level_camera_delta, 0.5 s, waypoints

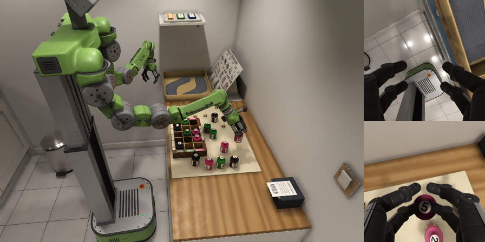R 329 833 938, 59 81 -6, -10 0 -99, 8, tips 18 -13 145, 18 11 144, -18 17 146, -18 -16 146. L -230 855 1528, 0 100 -1, 93 0 -37, 54, tips 18 35 147, 18 -35 146, -18 -35 146, -18 35 147. Base. Camera 992, 0 63 77, 100 0 0

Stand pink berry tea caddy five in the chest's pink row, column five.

R360494484500569500499t500500500i500500500m500494498r500506498 L500500500500500500501t500499500i500500500m500500500r500500499 B500500500
